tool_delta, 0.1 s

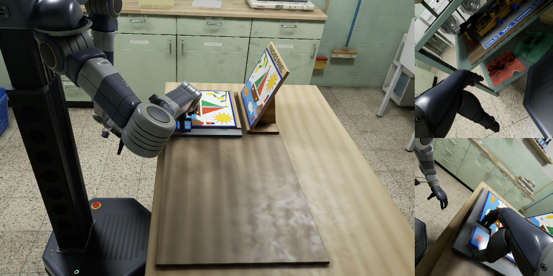R -57 669 1016, -1 99 16, -5 -16 99, 62, tips 15 8 125, 24 85 125, 6 85 125, -10 42 58, -22 40 53. L -318 1035 1278, 0 100 0, -100 0 -5, 96, tips 15 12 123, 21 -106 124, 4 -106 125, -13 -107 122, -28 -104 102. Base. Camera 1541, 3 59 81, 100 -5 0

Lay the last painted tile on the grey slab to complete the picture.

R499510502496500500501t500500500i500501500m500501500r500500504l501499505 L500500500 B500500500
